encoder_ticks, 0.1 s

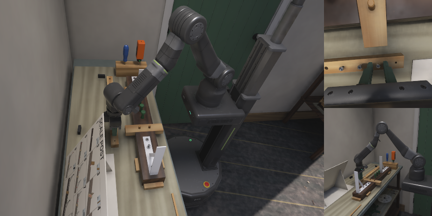R joints -24 54 79 0 47 25, 588 168 54, 0 0 -100, 0 100 0, 25. Torso joints 522. Base. Camera 645 829 871, -27 -67 -69, -96 21 17
1770,2657,2946,2047,2587,2328,25,522,0,0,2048

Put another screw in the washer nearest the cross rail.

1770,2658,2945,2047,2589,2328,0,522,0,0,2048
